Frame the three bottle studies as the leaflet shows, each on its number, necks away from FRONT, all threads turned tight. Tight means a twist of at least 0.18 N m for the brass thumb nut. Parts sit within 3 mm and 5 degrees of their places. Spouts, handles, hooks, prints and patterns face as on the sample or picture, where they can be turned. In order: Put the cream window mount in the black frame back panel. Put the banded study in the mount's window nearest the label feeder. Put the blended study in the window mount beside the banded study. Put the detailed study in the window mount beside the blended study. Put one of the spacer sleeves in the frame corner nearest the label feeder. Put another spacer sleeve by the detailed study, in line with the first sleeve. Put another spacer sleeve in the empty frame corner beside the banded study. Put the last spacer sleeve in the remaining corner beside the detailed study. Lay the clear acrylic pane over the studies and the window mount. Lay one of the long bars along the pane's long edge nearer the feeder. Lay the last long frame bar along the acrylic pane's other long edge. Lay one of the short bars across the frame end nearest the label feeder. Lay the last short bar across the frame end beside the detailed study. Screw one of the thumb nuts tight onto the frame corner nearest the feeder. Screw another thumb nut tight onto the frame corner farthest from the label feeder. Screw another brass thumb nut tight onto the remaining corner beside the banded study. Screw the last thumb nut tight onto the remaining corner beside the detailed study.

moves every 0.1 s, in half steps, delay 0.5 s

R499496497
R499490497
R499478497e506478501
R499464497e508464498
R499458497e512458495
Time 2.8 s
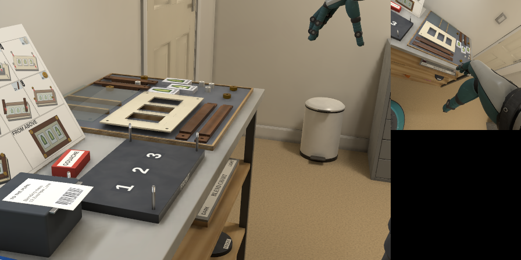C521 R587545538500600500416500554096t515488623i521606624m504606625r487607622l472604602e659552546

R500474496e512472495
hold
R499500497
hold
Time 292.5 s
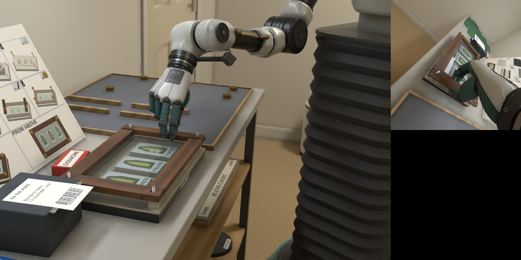C521 R490593497488599498474495403025t515526625i524566625m506565625r490543556l478542551e563548570

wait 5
Rt500509498i499497499m500495498
Rt499500500i500499500m500499500
Rt500498500i500502500m500502500
Rt500496500i500504500m500504500
Rt500495500i500507500m500507500r500499502l500499501
Rt500497500i500505500r500497503l501497503
Rr500499505l500499504
Rt500501500r500499503l500499503
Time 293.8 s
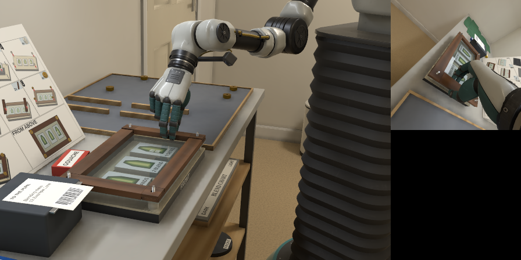C521 R490593497488599498473495404028t515523625i524567625m506566625r490543556l478542551e563549570

Rr500501505l501499506
Rr500499505
R503486499r500499505
R502466501r500500502
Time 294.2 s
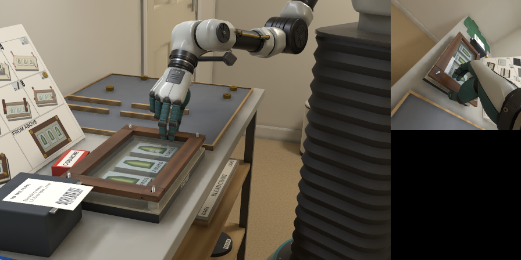C521 R490593497488599498473495404038t515520625i524573625m506573625r490541559l478540553e563549570

R506448513500498500500r500500501
R513444533499496497500
R520456561501494494500
R527474588502490492500
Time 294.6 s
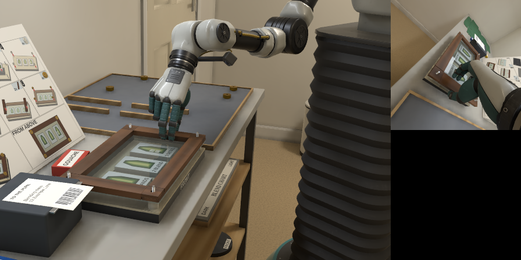C521 R490592498488599499473495404038t515521625i524573625m506573625r490540565l479539559e563549570

R531490604502488492500
R535498611503486490500
R533498605502486489500
R531498597503488490500
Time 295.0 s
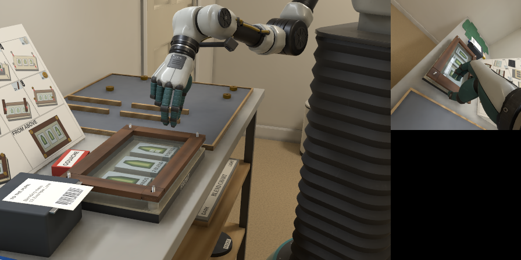C521 R492583503490599498476496403037t515521625i524573625m506573625r490540566l479539559e563551573

R528498583503490490500
R520498561502492492500
R512498535
R507498516501498498500
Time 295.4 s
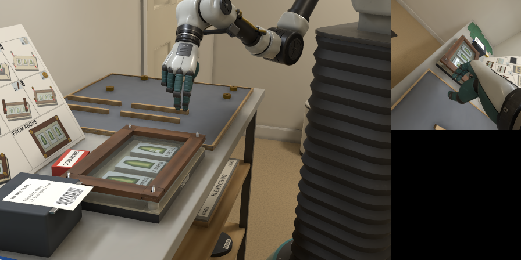C521 R498582524495600499484498401037t515521625i524573625m506573625r490540566l479539559e564561589

hold
hold
hold
B497500496
